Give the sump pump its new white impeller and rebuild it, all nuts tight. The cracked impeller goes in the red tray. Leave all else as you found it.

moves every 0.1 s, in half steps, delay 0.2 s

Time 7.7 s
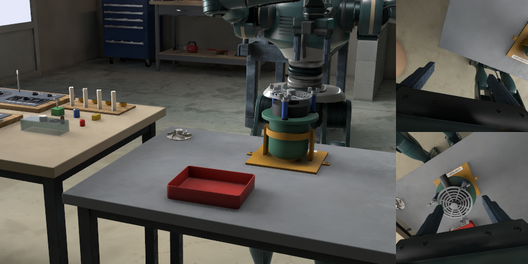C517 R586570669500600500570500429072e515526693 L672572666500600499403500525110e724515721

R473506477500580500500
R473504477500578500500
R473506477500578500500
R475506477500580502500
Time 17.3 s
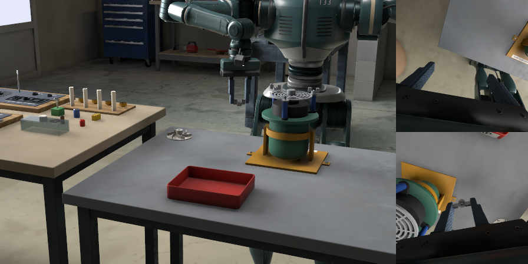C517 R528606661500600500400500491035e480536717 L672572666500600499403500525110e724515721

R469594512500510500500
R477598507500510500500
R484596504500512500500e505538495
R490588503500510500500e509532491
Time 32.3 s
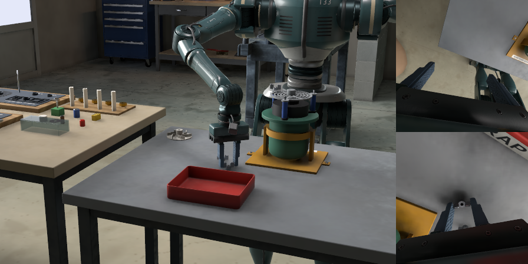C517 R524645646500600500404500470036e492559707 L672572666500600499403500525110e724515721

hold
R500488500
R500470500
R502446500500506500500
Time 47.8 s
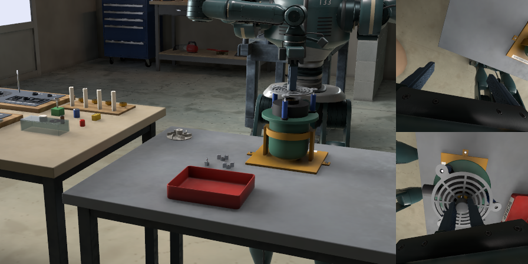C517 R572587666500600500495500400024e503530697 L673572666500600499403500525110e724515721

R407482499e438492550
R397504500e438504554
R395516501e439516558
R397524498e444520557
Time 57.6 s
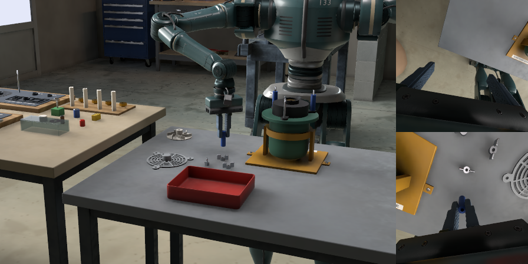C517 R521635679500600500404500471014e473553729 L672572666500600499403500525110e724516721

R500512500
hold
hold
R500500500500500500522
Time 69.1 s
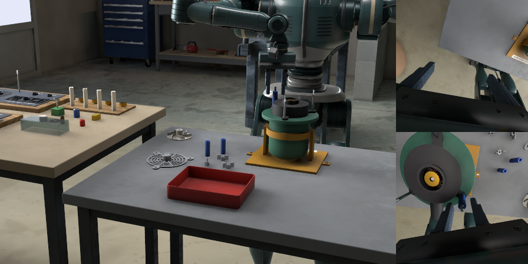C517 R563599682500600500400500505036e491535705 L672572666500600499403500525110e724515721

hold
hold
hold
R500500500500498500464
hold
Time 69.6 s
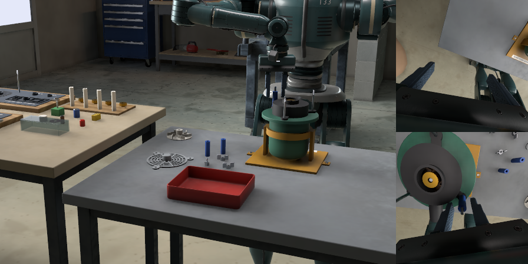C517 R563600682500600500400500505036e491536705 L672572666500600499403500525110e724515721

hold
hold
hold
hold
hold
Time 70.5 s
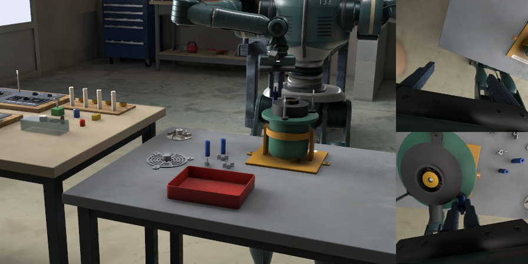C517 R563600682500600500400500505014e491536705 L672572666500600499403500525110e724515721

R500476500
R500460500
R500448500
R498438500
R498432498
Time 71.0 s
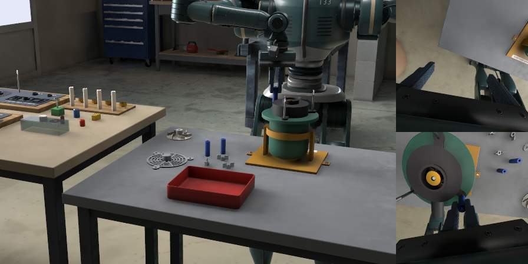C517 R563592682500600499400500505014e491532705 L672572666500600499403500525110e724515721

R488446481
R468472450
R453498427
R446522420
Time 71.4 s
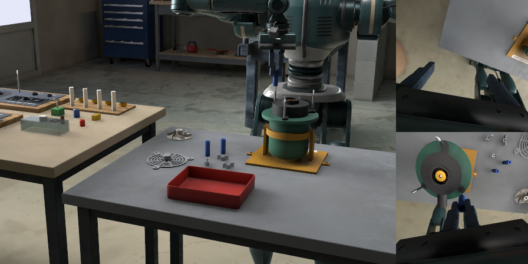C517 R561581679501600500400501504014e490527707 L673572666500600499403500525110e724515721

R448536420e502516496
R448546422
R450552423
R453560427500500500500
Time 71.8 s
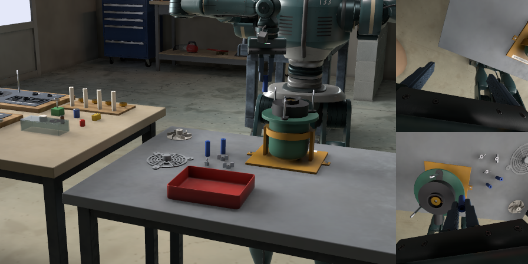C517 R550586661501600500400501505014e490531707 L672572666500600499403500525110e724516721

R455566431
R460572436
R463578442
R467586448
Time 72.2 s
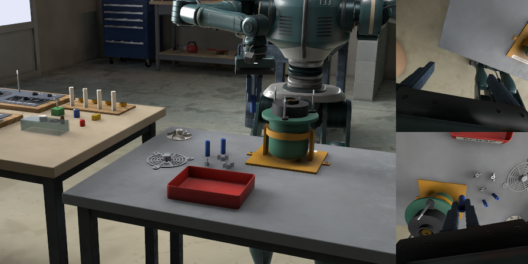C517 R539599645501600501400501505014e493539703 L672572666500600499403500525110e724516721

R475592457
R480596466
R487594475
R494586485
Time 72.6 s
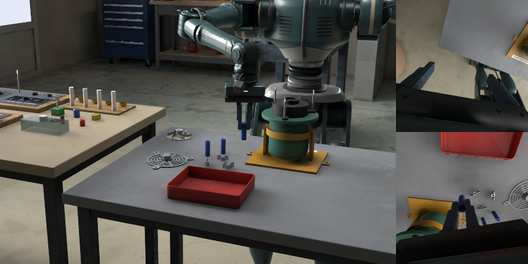C517 R532621634500600501400500505014e499550699 L672572666500600499403500525110e724516721

R499570494
R500552498
R500534500
R500522500
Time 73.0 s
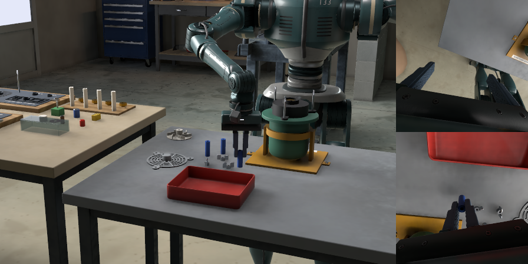C517 R531636632500600500400500505014e504558698 L672572666500600499403500525110e724516721

R500512500
hold
hold
R502504500500500500540
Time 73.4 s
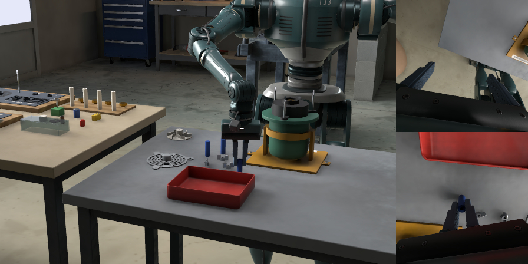C517 R531639632500600500400500505014e504559698 L673572666500600499403500525110e724516721

R502504500500500500540
R500504500500500500540
R500500500500500500540
R500500500500500500536
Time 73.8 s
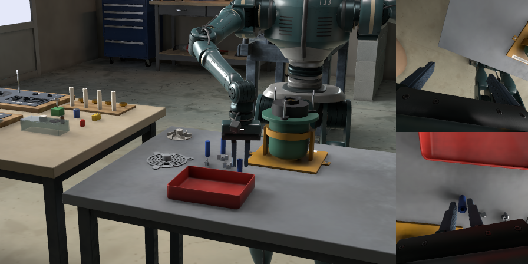C517 R531640632500600500400500505032e505560698 L672572666500600499403500525110e724516721

hold
R500500500
hold
R500498500
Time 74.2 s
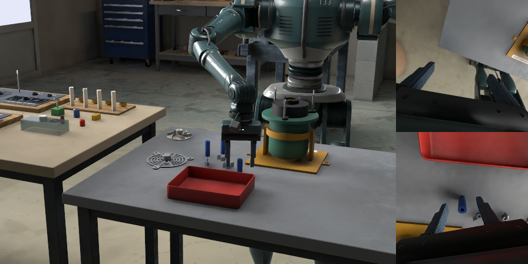C517 R531640632500600500400500505067e505560698 L672572666500600499403500525110e724516721

R500490500
R500480500
R500470500
R500462502
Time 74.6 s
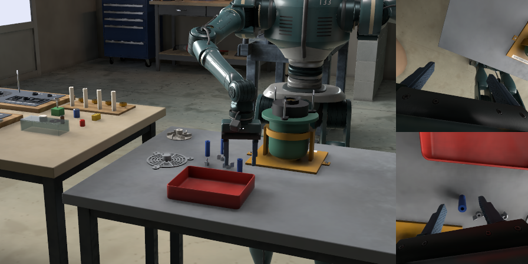C517 R531637632500600500400500505068e504559698 L672572666500600499403500525110e724516721

R500444502
R504424502
R509408507
R514402512
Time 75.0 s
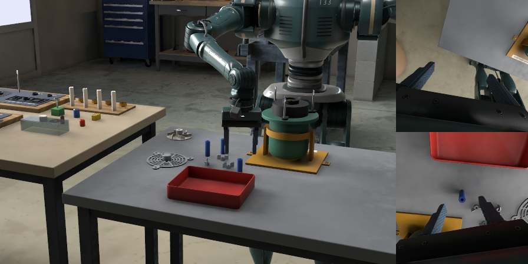C517 R532625632500600500400500505068e501552698 L672572666500600499403500525110e724516721

R522400519e485442506
R531404524
R540412531
R549418538
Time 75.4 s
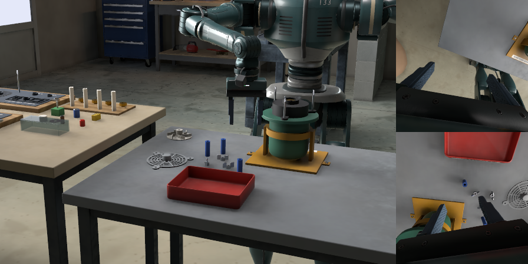C517 R536604636500600500400500505068e497540700 L672572666500600499403500525110e724516721

R558430547
R567440552
R571456558
R578470561500500500500
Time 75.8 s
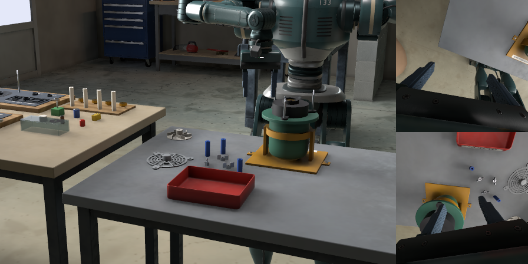C517 R549588647500600500400500505068e497532701 L672572666500600499403500525110e724516721

R580488563
R578504561
R567528552
R549548540
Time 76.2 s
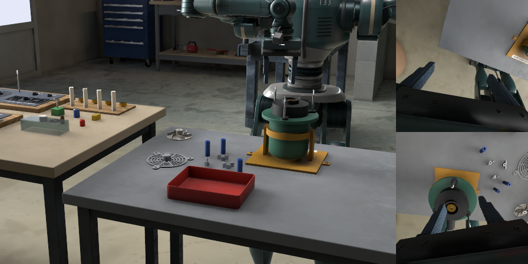C517 R568585662500600499400500505068e501529699 L672572666500600499403500525110e724516721

R527554521
R509550507
R500540500
R500530500
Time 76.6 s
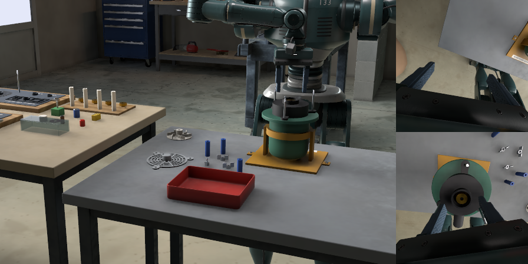C517 R572596667500600500400500505068e504534696 L672572666500600499403500525110e724516721

R500520500
R500512500
hold
hold
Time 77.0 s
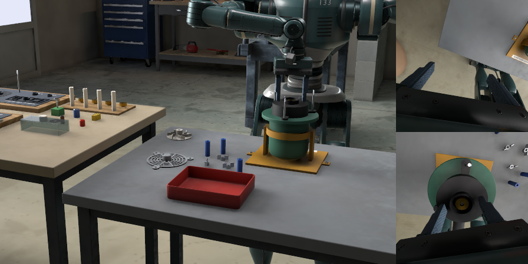C517 R572600666500600500400500505068e504537696 L672572666500600499403500525110e724516721

hold
R500500498500500500460
R500500498500500500460
R500500500500500500460
R500500500500500500460
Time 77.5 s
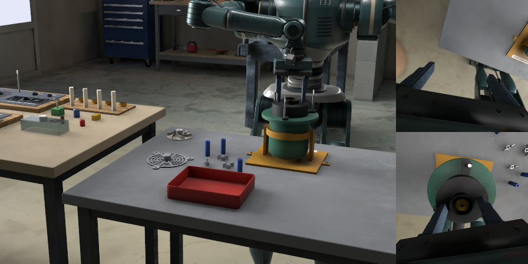C517 R572600666500600500400500505051e504537696 L672572666500600499403500525110e724516721

R500500500500500500490
R500500500500500500490
R500490500500500500490
R500476500
R500458500
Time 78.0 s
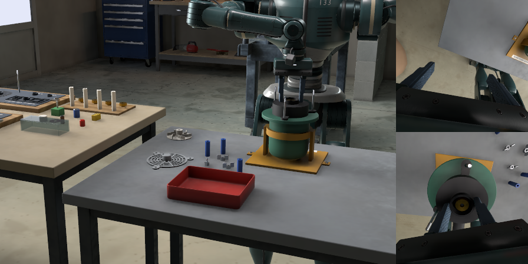C517 R572599666500600500400500505049e504537696 L672572666500600499403500525110e724516721

R500442500
R500434500
R500426500e503456506
R485426510
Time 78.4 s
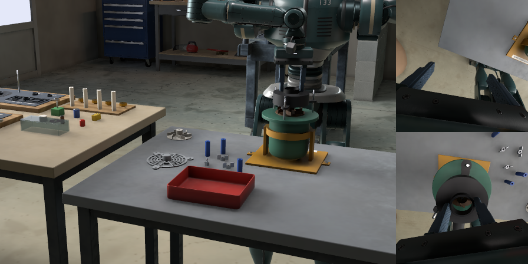C517 R573588666500600500400500505049e504531697 L672572666500600499403500525110e724516721

R461432527
R437448542
R424466554
R418486558
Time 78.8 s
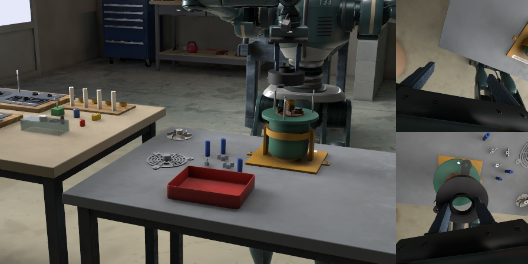C517 R565573671500600500400500505049e496523703 L673572666500600499403500525110e724515721

R416502558
R416514558
R418526558
R422538556
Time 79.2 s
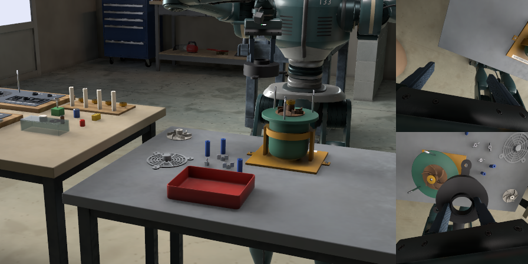C517 R544574685501600499400501505049e480526719 L672572666500600499403500525110e724515721

R428550551
R435560546
R441570541
R448578537e481532573
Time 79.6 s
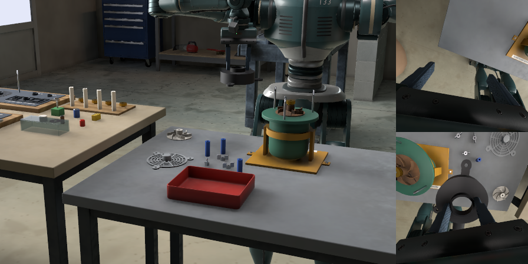C517 R529584694501600500400501505049e468534738 L672572666500600499403500525110e724515721

R457584531e487526562
R467588524
R472594519
R480596515
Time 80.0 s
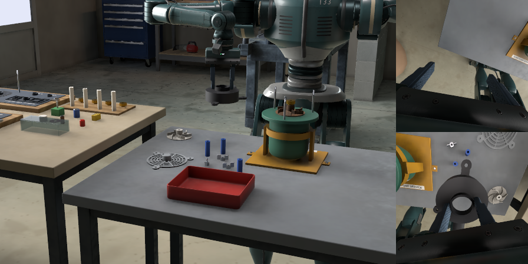C517 R518605701500600500400500505049e465541752 L672572666500600499403500525110e724516721

R485598510
R491594507
R497582504
R498566502
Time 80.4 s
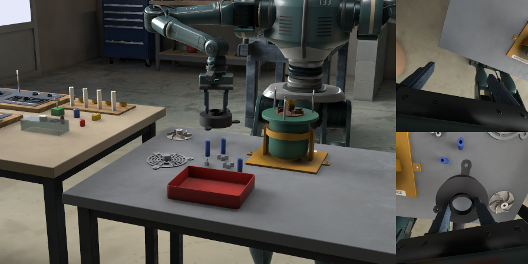C517 R515625703500600500400500505049e465548754 L672572666500600499403500525110e724516721

R500548500e502508484
R500532500e501502488
R500518498e501506494
R500510500
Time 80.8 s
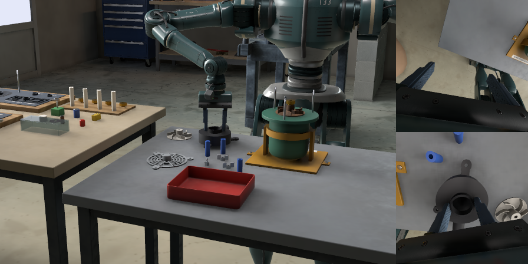C517 R515637704499600500400499505049e465551751 L672572666500600499403500525110e724516721

hold
hold
hold
R500498500500500498519
hold
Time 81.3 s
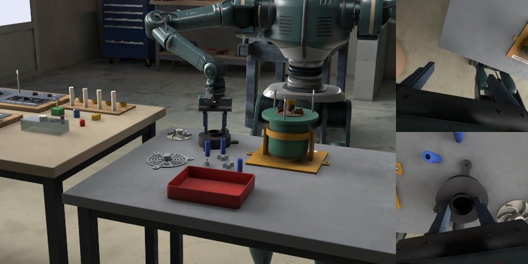C517 R515638704499600500400499505049e465552751 L672572666500600499403500525110e724516721

R500500500
hold
R500490500
R500472502
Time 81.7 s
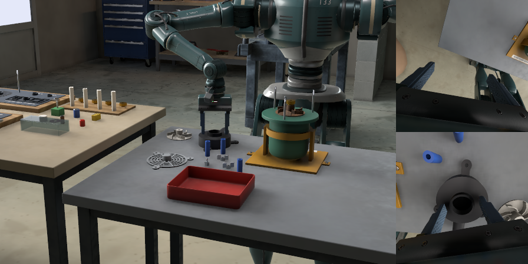C517 R515638704500600500400500505068e465551751 L672572666500600499403500525110e724516721

R502448500500506502500
R506428497500512502500
R513416490500518500500
R522410483500522500500
